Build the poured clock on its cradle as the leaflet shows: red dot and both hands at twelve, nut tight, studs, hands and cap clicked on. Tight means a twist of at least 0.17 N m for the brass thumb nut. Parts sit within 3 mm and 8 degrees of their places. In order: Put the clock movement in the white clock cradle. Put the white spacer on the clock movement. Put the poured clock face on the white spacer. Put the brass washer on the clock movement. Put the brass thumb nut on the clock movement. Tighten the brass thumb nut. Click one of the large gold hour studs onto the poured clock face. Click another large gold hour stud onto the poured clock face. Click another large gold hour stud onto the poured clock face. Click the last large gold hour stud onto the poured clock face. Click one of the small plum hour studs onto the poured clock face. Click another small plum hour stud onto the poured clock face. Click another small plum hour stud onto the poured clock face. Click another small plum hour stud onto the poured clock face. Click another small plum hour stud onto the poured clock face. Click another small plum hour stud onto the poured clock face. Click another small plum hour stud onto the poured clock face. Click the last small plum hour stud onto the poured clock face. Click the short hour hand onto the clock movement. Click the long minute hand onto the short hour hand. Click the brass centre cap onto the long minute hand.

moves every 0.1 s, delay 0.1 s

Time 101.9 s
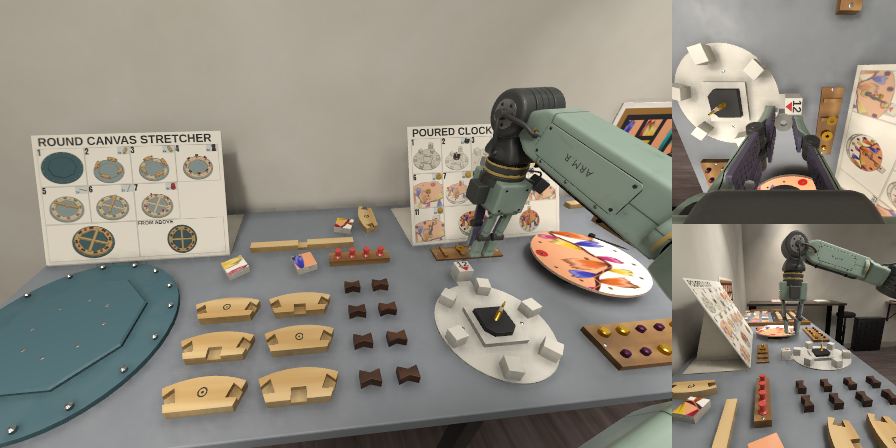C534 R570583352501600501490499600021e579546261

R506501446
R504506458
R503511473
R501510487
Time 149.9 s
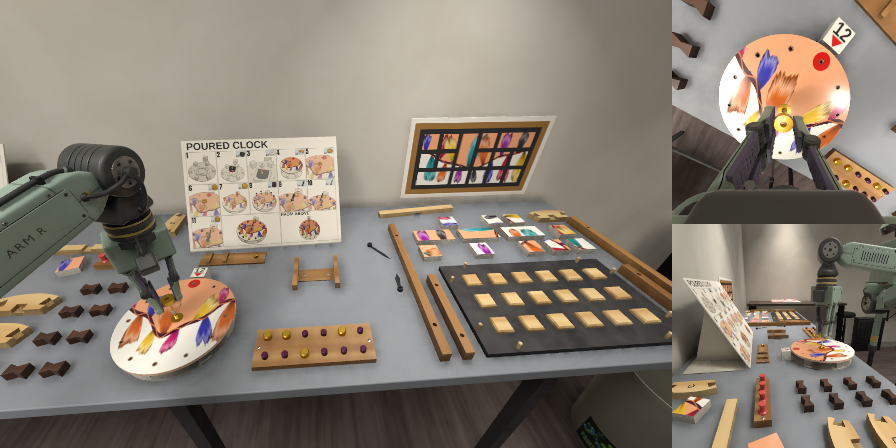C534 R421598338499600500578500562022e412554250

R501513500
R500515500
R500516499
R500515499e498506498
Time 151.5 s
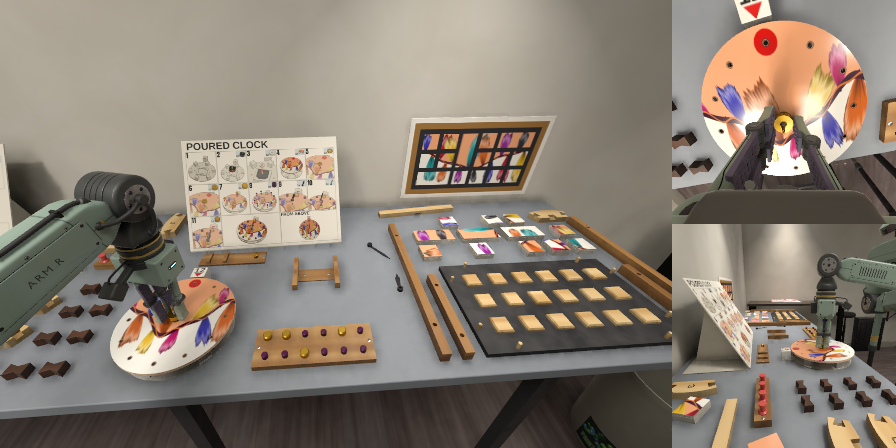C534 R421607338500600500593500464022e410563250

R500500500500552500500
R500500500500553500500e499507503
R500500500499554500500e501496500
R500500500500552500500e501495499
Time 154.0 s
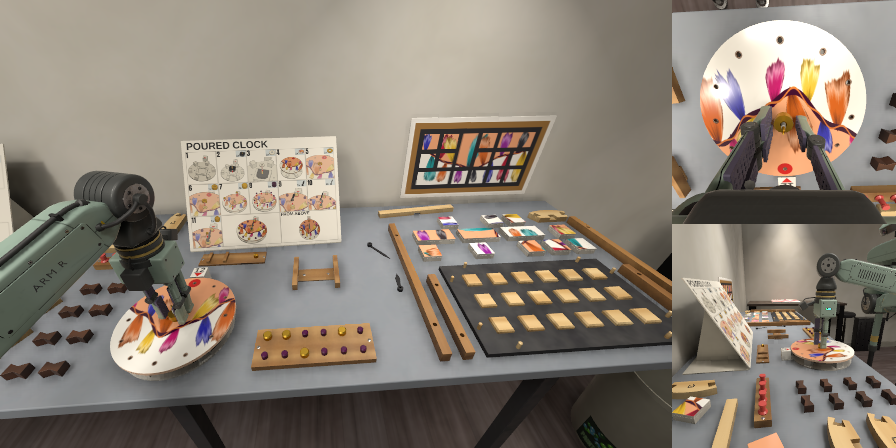C534 R421607338500600500400500497030e409568251

R500500500500448500500e502488498
R500500499500442500500
R499500499500441500500e502488497
R499500499500441500500
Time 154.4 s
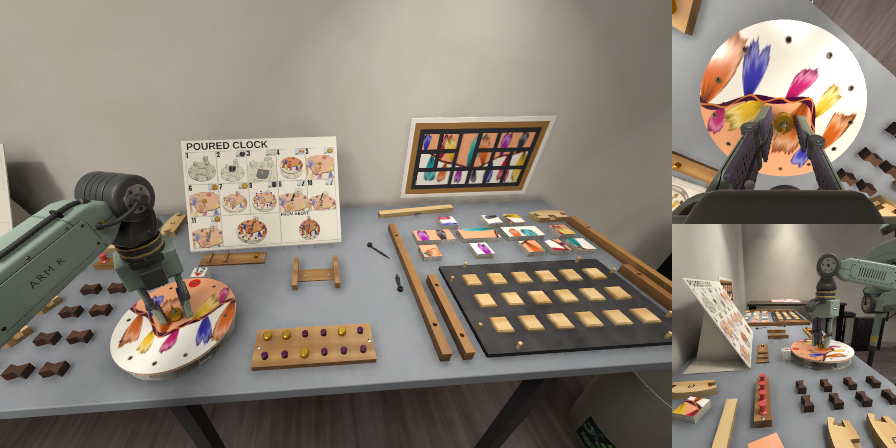C534 R421608338500600500427500432030e410565251

R500500499500443500500e503487497
R501500500500443500500
R500499500500441500500e504484497
R501500500500442500500
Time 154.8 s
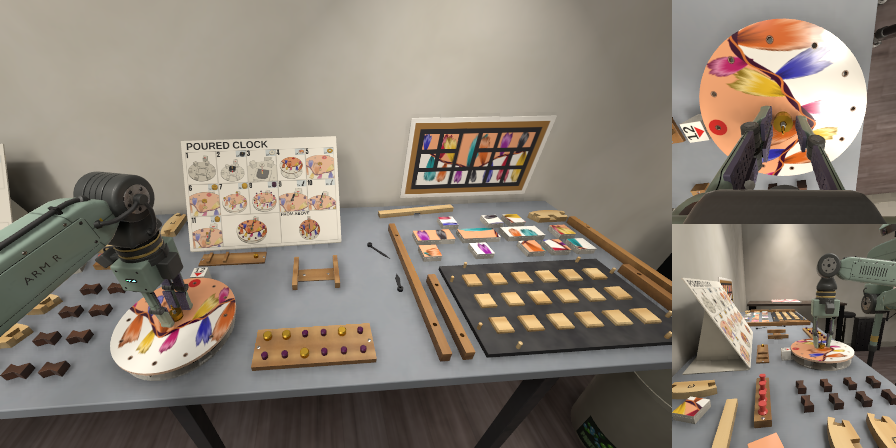C534 R421607338500600500510500401030e411558249

R500500499500442500500e505483497
R501500500500443500500
R500499500500441500500
R501500500500442500500e501497500
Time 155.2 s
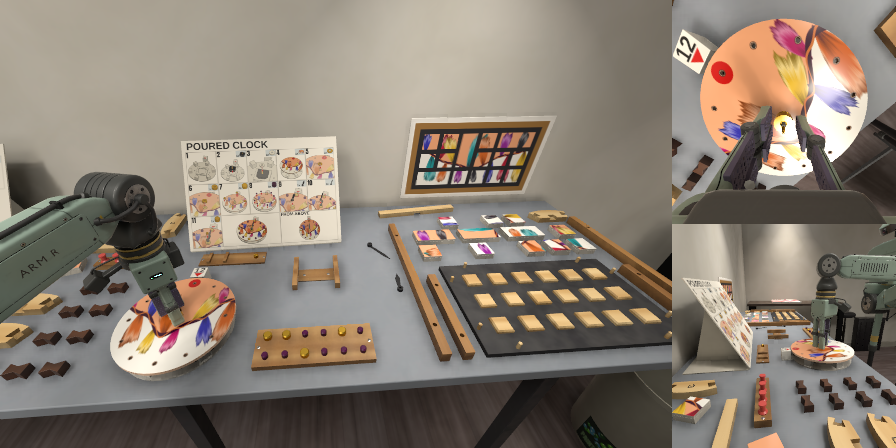C534 R421607338500600500580500441030e413553248

R500500500500442500500
R500500500500443500500e501497500
R500500500500442500500e500500500
R501500500500442500500
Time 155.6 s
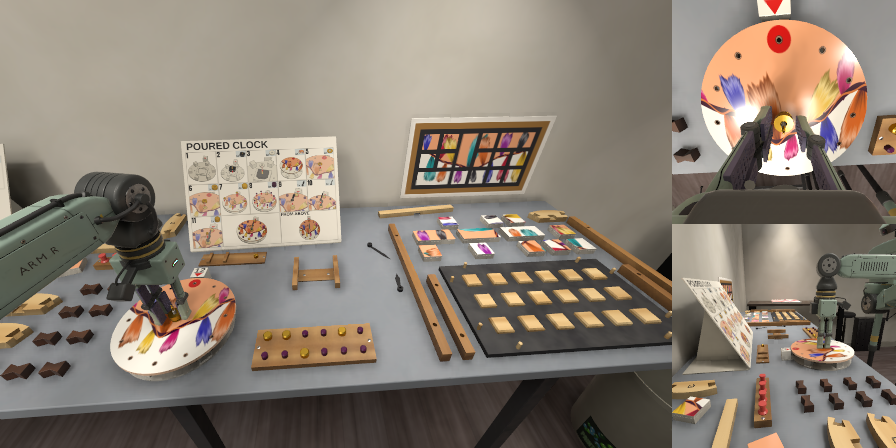C534 R421608338500600500598500520030e413552248

R501500501500442500500e499502501
R500500501500441500500
R500500501500442500500e499502501
R499500500500441500500e499503501
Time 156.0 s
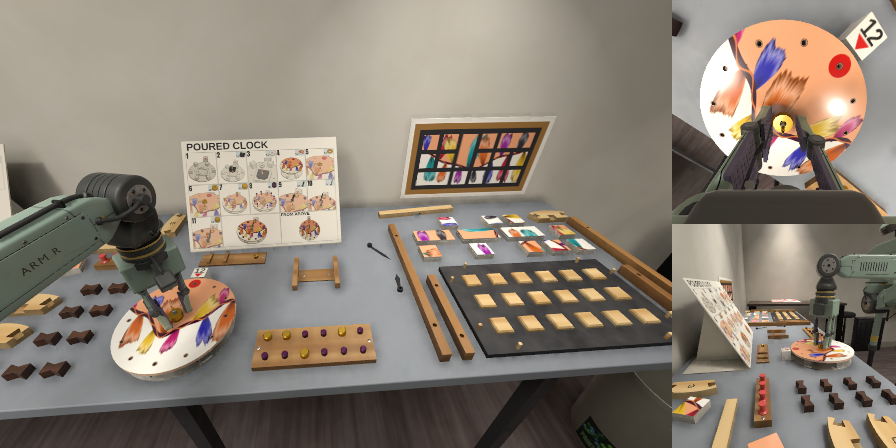C534 R421608338500600500551500586030e413552249

R500500500500442500500
R500500500500443500500e500501500
R500500501500442501500
R499500501500442500500
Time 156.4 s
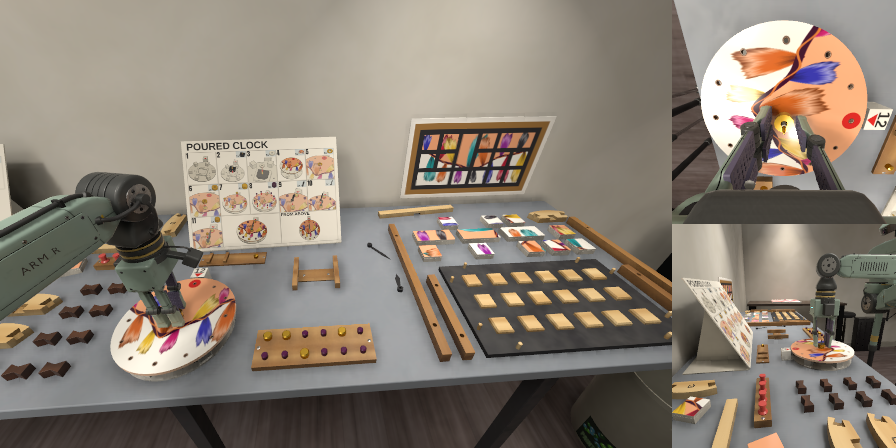C534 R421608339500600500472500596030e413552249

R499500500500441500500
R500500500500442500500e500500499
R500500500500454500500
R499500500500477500500
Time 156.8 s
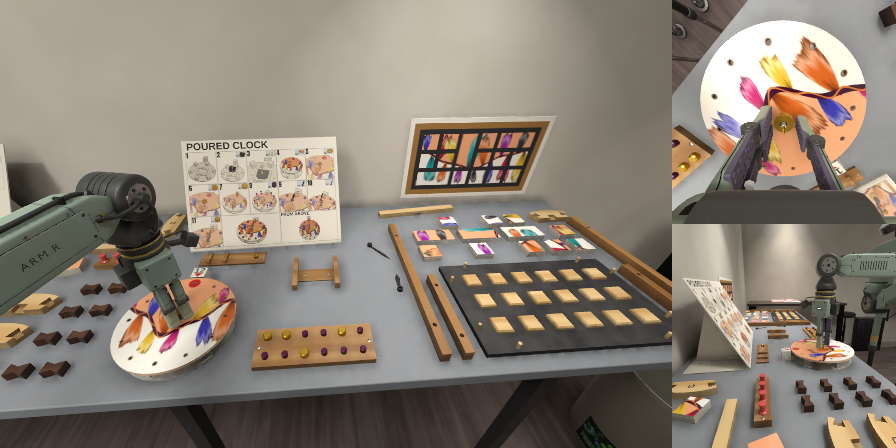C534 R421608339500600500413500549030e414550249

hold
R500500500
R500500500500501500470
hold
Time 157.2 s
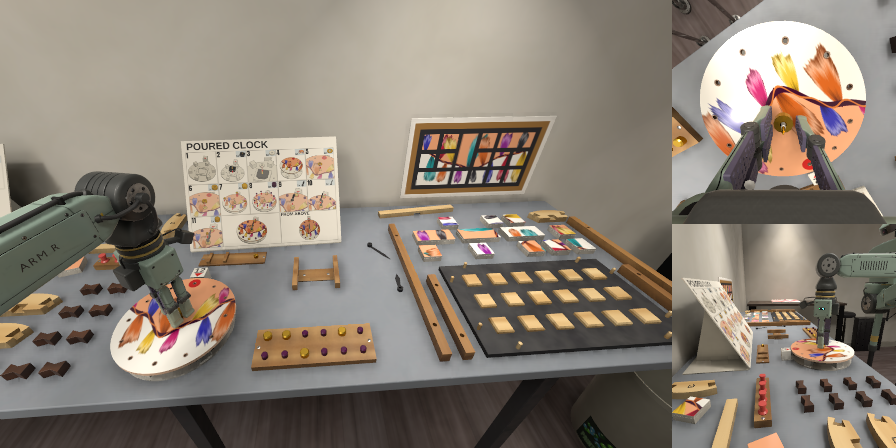C534 R421608339500600500410500543029e414550249

hold
hold
hold
hold
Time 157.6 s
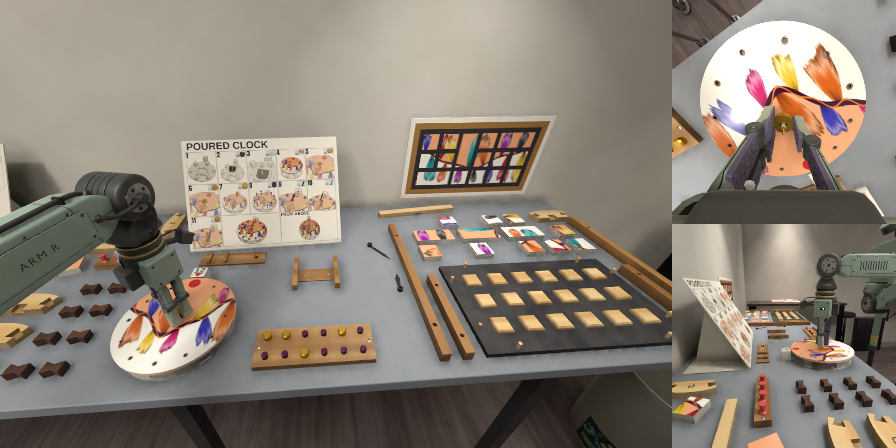C534 R421608339500600500410500544023e414550249

hold
hold
R500500500500511500500
R501500500500532500500
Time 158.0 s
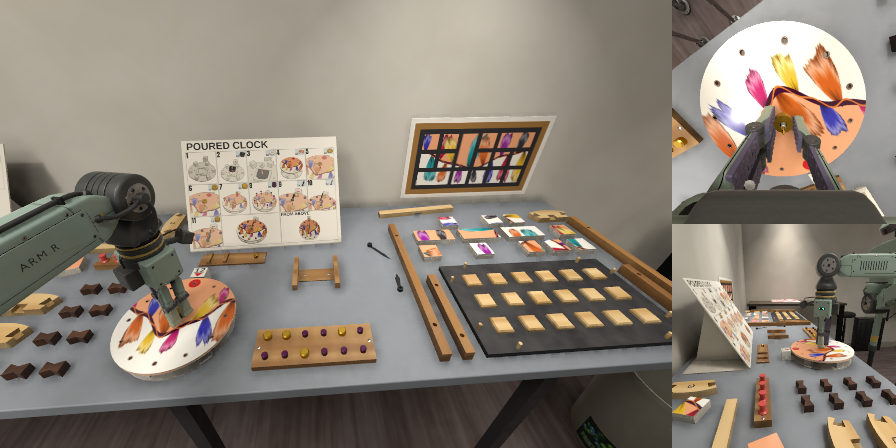C534 R421608339500600500412500548022e414551249

R501500500500548500500
R501500500500554500500e495515502
R501500500500554499500
R501500500500554500500e496514502
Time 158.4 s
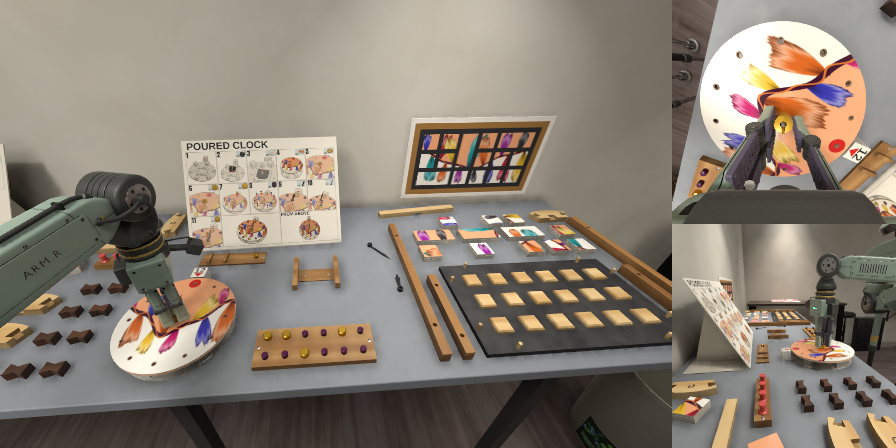C534 R421608338500600500466500594022e411557249

R501500500500555500500e497512502
R501500500500554500500
R501500500500555499500e497512502
R501500500500555499500
